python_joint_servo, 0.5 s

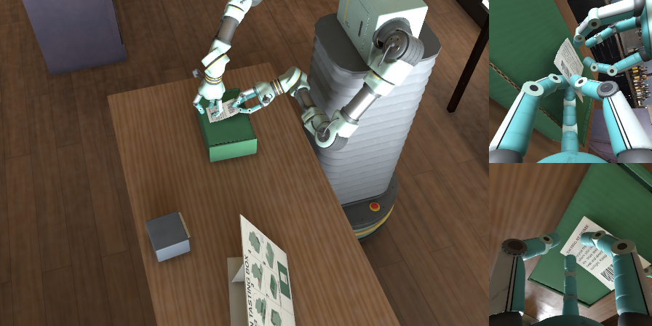R joints 95 0 -128 59 -89 66 38, 626 -20 116, 14 -1 -99, -99 3 -14, 32, tips 0 -24 146, 20 12 146, -21 12 146. L joints 37 12 -81 108 3 -106 -67, 522 -19 110, 94 -4 -35, 35 -2 94, 0, tips 0 6 146, 6 -5 145, -5 -5 146. Torso joints 416. Base. Camera 906 1322 1586, -18 -58 -80, -96 29 1
right.servo_j([1.659, -0.001, -2.242, 1.021, -1.550, 1.152, 0.660])
right.gripper.move(0.032)
right.move_thumb(0.000, -0.024, 0.146)
right.move_index(0.020, 0.012, 0.146)
right.move_middle(-0.021, 0.012, 0.146)
left.servo_j([0.637, 0.215, -1.415, 1.877, 0.055, -1.858, -1.173])
left.gripper.move(0.000)
left.move_thumb(0.000, 0.006, 0.146)
left.move_index(0.006, -0.005, 0.145)
left.move_middle(-0.005, -0.005, 0.146)
torso.move(0.416)
base.move(0.000, 0.000, 0.000)

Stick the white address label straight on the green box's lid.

right.servo_j([1.638, -0.007, -2.245, 1.005, -1.555, 1.141, 0.661])
left.gripper.move(0.009)
left.move_thumb(0.000, -0.009, 0.137)
left.move_index(-0.012, 0.007, 0.132)
left.move_middle(0.013, 0.007, 0.132)
